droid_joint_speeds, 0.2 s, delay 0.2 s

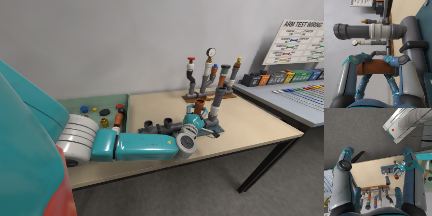R joints 109 40 -81 78 -67 94 151, 486 -100 467, 0 0 -100, 0 100 0, 126, tips 0 -73 123, 72 0 123, 0 72 123, -72 0 123. L joints 14 11 -39 72 -85 -54 154, 550 217 111, 96 26 2, 20 -68 -71, 39, tips 0 25 122, 26 0 122, 0 -27 122, -28 0 122. Torso joints 523. Base. Head 43 33. Camera 141 61 397, 61 57 -55, 68 -73 0

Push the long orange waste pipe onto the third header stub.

[0.00, -0.01, 0.00, -0.03, 0.00, 0.00, -0.01, 0.00, 0.000, 0.000, 0.000, 0.000, 0.000, 0.000, 0.000, 0.000, 0.000, 0.000, 0.000, 0.000, 0.03, -0.01, -0.01, -0.09, -0.03, -0.01, 0.08, 0.81, 0.000, 0.000, 0.000, 0.000, 0.000, -0.005, 0.000, 0.000, -0.005, 0.000, 0.000, 0.000, 0.000, 0.000, 0.000, 0.00, 0.00, 0.00]
